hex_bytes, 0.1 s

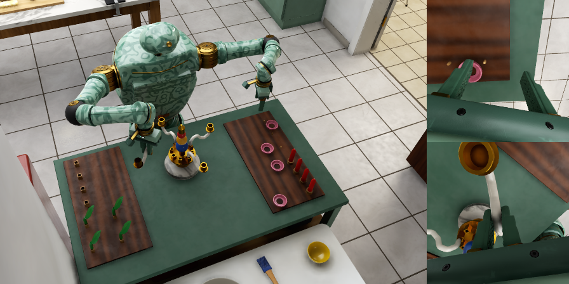R -202 1295 990, -1 100 -2, -94 -1 33, 12. L 273 1386 1359, 0 100 0, -11 0 99, 70. Base. Camera 1509, 3 78 63, 100 -4 0

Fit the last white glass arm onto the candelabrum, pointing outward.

7717A67E87EB7F798AF9A8008008008008008005C2800800800
